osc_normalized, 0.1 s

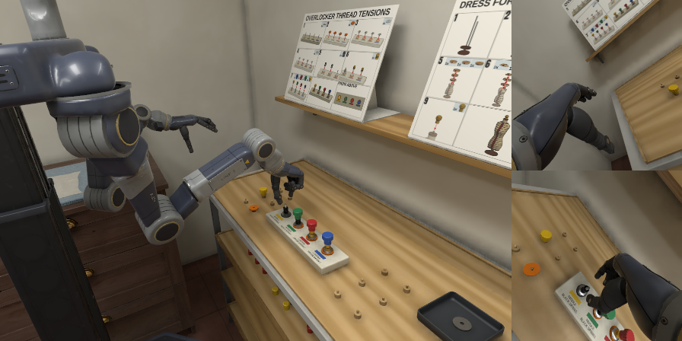R 522 -39 99, 0 0 -100, 93 38 1, 22, tips 15 21 124, 15 73 125, 6 43 74, -10 40 66, -21 39 59. L 399 351 201, 50 -1 -87, -87 0 -50, 96, tips 15 12 123, 21 -106 124, 4 -106 125, -13 -107 122, -28 -104 102. Base. Camera 93 -819 589, 36 84 -41, 90 -43 -8

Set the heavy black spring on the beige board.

[-0.002, -0.003, -0.041, 0.000, 0.000, 0.000, 0.67, 0.000, 0.010, 0.000, 0.000, -0.006, 0.000, 0.000, 0.000, 0.000, 0.000, 0.000, 0.000, 0.000, 0.000, 0.000, 0.000, 0.000, 0.000, 0.000, 0.000, 0.000, -1.00, 0.000, 0.000, 0.000, 0.000, 0.000, 0.000, 0.000, 0.000, 0.000, 0.000, 0.000, 0.000, 0.000, 0.000, 0.000, 0.000, 0.000, 0.000]
